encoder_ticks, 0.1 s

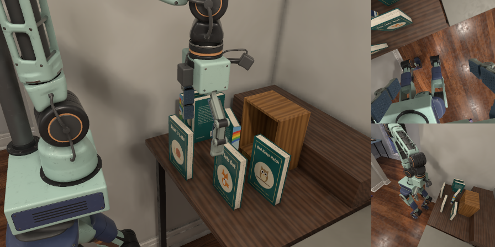R joints -6 -10 -34 118 -6 71 -25, 306 -172 359, 0 0 -100, 0 -100 0, 138. Torso joints 359. Base. Camera 48 -705 752, 33 79 -53, 93 -37 2
1980,1936,1665,3388,1982,2852,1759,138,359,0,0,2048

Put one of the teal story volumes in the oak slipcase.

1981,1932,1664,3390,1981,2851,1758,138,359,31,11,2048
